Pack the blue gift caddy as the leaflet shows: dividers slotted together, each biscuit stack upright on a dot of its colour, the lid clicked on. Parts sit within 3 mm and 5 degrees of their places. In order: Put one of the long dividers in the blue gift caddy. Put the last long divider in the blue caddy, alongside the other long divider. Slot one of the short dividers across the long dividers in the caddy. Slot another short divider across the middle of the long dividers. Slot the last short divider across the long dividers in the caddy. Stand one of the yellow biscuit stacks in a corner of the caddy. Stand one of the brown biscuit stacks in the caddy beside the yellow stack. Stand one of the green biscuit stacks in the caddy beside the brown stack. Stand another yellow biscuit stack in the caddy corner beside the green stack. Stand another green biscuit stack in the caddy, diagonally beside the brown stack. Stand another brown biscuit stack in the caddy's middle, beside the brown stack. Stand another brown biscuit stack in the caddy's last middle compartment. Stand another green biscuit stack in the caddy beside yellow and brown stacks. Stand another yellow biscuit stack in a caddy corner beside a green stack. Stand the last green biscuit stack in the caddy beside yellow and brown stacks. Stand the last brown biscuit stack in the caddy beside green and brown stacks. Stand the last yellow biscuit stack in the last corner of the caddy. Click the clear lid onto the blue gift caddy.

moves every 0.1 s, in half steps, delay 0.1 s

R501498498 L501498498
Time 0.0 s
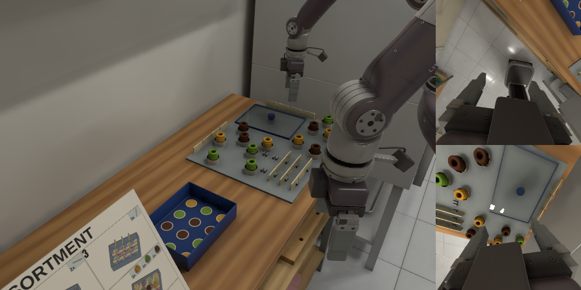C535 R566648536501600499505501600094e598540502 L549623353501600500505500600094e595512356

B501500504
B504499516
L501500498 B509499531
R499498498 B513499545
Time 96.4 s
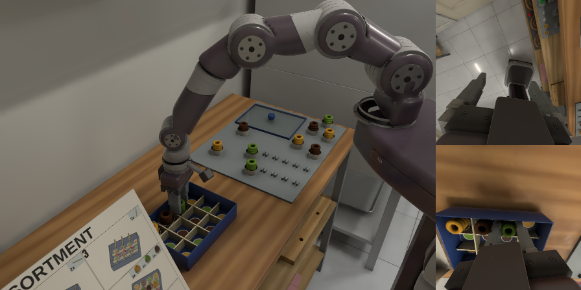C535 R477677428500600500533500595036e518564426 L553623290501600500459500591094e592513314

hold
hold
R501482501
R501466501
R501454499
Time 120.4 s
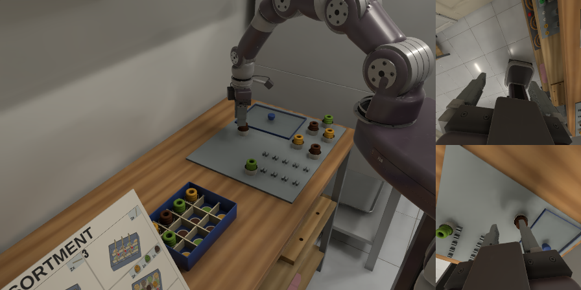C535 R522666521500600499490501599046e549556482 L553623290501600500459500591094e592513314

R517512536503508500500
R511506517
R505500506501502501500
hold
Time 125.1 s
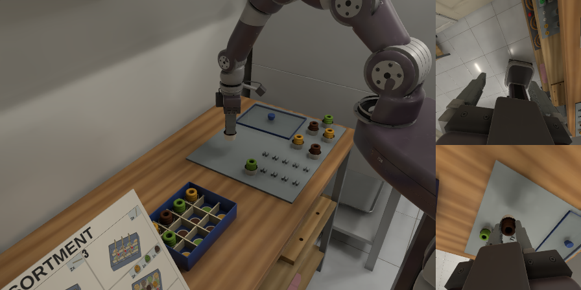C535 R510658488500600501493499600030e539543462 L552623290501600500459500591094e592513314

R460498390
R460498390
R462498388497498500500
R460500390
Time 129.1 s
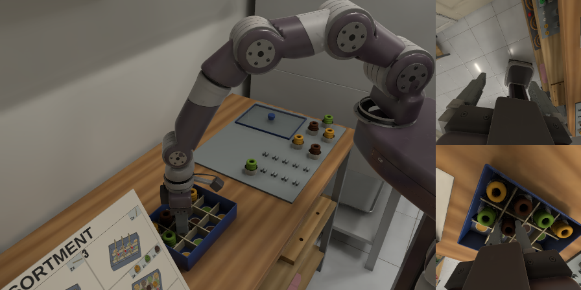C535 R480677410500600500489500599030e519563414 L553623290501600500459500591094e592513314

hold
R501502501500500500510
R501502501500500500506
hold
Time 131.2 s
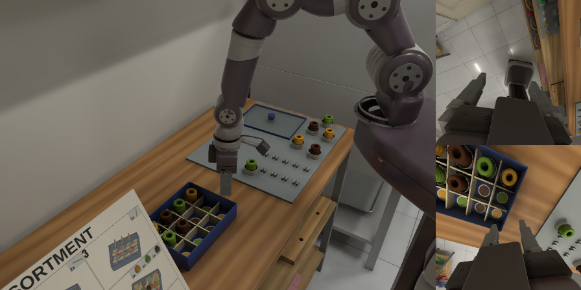C535 R510665434499600500505500600046e532541431 L553623290501600500459500591094e592513314

R585498571500514500500
R585500571501512499500
R587500570501512499500
R587500570500512500500e553498566 Le499500499
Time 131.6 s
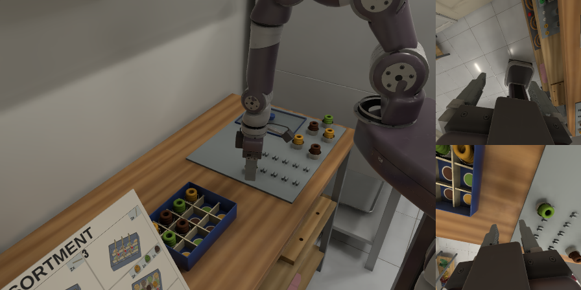C535 R527665449499600500514500599046e539539444 L553623290501600500459500591094e592513314

R585498568500512500500e569500562
R584496570499512499500e579500555 Le503502503
R584496572500512500500e583500551 Le501500501
R582496574501512499500
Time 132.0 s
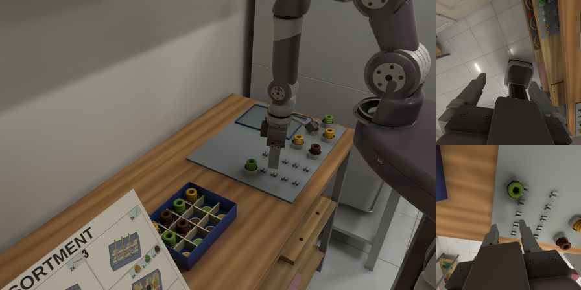C535 R547665464499600500524501597046e554539462 L553623290501600500459500591094e592513314

R582496574501514499500
R584496572501514499500
R585498574503512497500
R584502572503512497500
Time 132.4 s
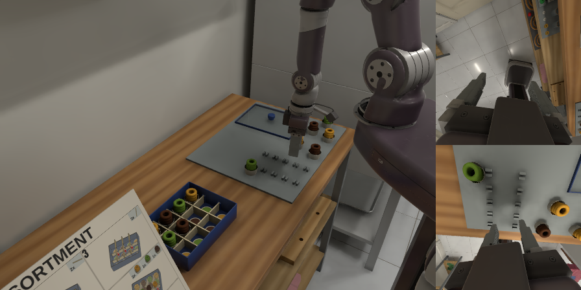C535 R563665477499600499532501595046e566539472 L553623290501600501459500591094e592513314

R576506564501512499500
R562512555500512497500
R544512541502510496500
R529510528503508497500
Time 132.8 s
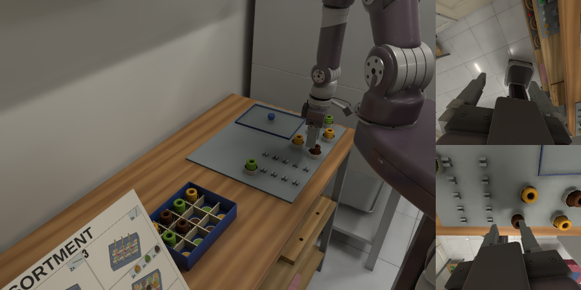C535 R578667489499600499540501592046e580541483 L553623290501600500459500591094e592513314

R514504515
hold
hold
R501498501
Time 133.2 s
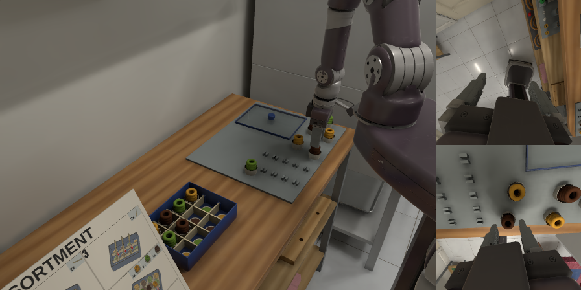C535 R581669493500600500543500590046e583543484 L553623290501600500459500591094e592513314

hold
hold
hold
hold
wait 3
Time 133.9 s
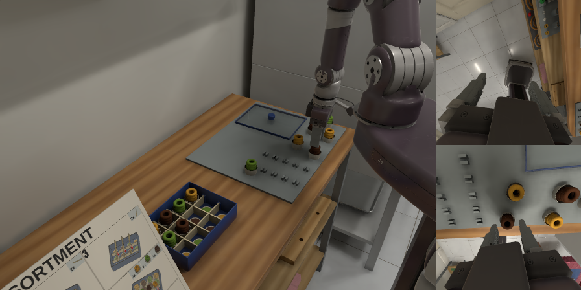C535 R582669493500600500543500590046e583543484 L553623290501600500459500591094e592513314

R500498497
hold
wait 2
R502510496
R500520494
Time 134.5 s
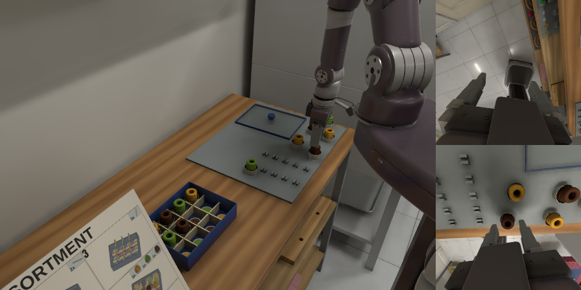C535 R581669493500600500543500590046e582543484 L553623290501600500459500591094e592513314

R500526494
R502526496
R501520499
R501512499
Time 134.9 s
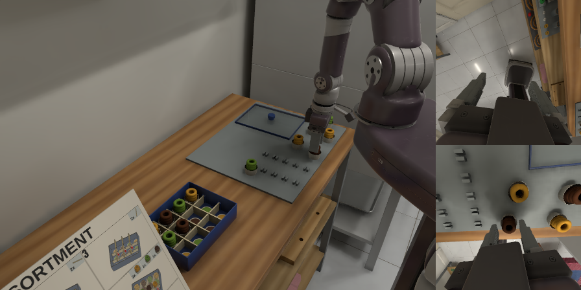C535 R581675492500600500543500590046e582549483 L553623290501600500459500591094e592513314

hold
R501500499
hold
R500498500500500500480
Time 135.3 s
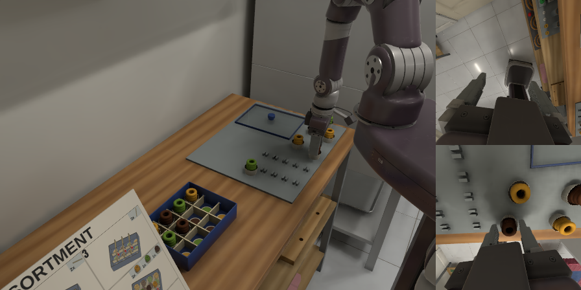C535 R581676492500600500543500590046e582550483 L553623290501600500459500591094e592513314

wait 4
R501500499500500500494
hold
hold
R501486499
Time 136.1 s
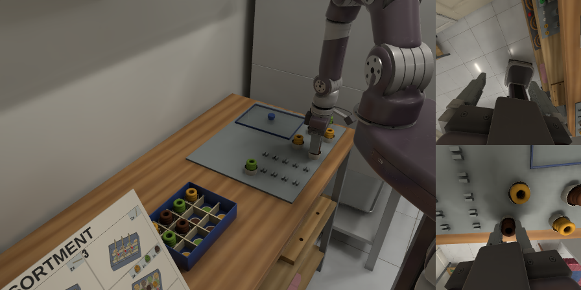C535 R581676492500600500543500590030e582550483 L553623290501600500459500591094e592513314

R501470499
R501456499
R499450496
R486444485
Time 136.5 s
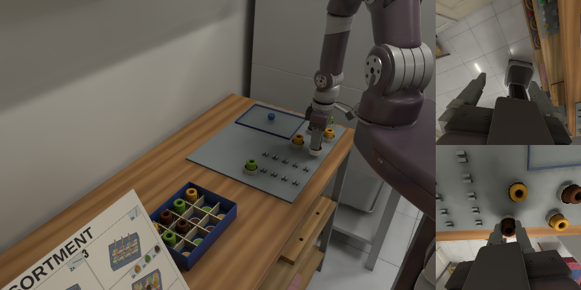C535 R581669492500600501543499590030e582542482 L553623290501600500459500591094e592513314

R468442472499498501500
R444456454
R424478439499496501500
R415492432
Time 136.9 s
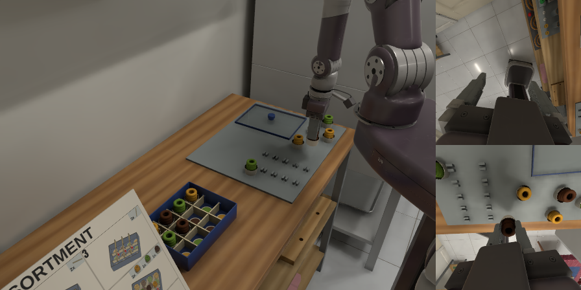C535 R573659486500600500542500591030e573533475 L553622290501600500459500591094e592513314

R413498428499496501500
R415502429
R418504429499496501500
R418504429
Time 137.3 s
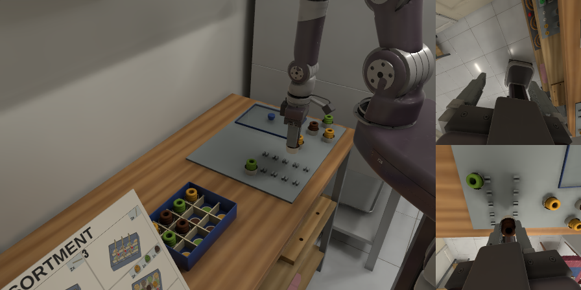C535 R554658472501600500540499591030e558532462 L553623290501600500459500591094e592513314

R416502428e414500460 Le500498500
R418504429500496503500e418500456
R419506431500496503500e438508443 Le500500500
R419504428e447510437
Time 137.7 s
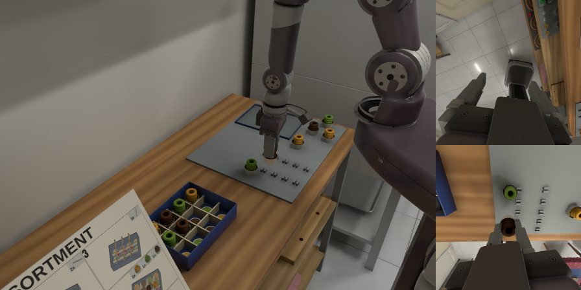C535 R536658459501600501538499592030e545533450 L552623290501600500459500591094e592513314

R418500426499496501500e451510439
R416500428
R415500429497496503500
R413500430
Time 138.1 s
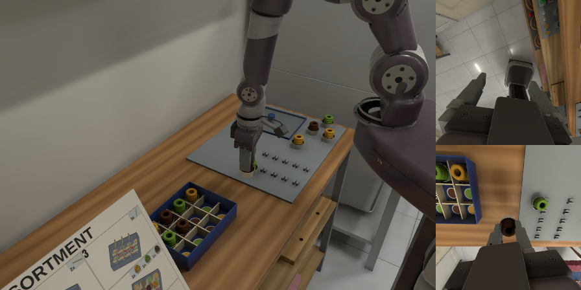C535 R518659444501600501536499593030e536535437 L552623290501600500459500591094e593513314

R415500432499498501500
R415500432499498501500
R416504433499496501500
R426510441
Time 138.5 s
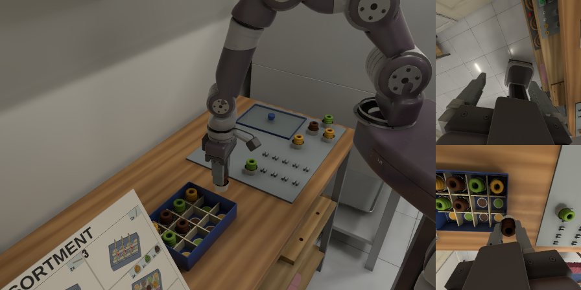C535 R502659432501600501535499594030e531539429 L553623290501600500459500591094e593513314

R438514448499496501500
R455516463
R471514478
R488508490
